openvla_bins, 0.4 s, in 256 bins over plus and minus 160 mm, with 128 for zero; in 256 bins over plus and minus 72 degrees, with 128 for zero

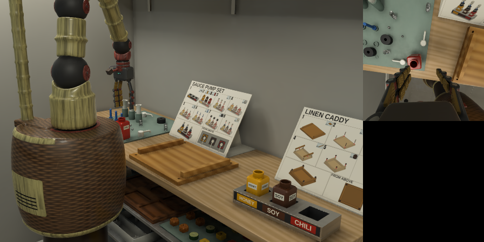R -268 -79 1994, 1 97 26, 76 16 -63, 76. Base. Camera 664, 0 -96 -28

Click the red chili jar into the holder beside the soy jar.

112 145 153 129 127 128 147 128 128 128
